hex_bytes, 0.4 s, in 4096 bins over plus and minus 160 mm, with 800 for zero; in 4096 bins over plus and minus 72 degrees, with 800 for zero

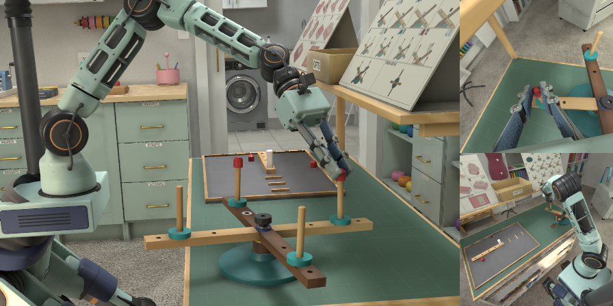R 204 278 1050, 39 70 -60, -84 1 -54, 19. Base. Camera 1204, -1 22 97, 100 4 0

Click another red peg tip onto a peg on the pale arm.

7C77FD838800800800EFC800800800
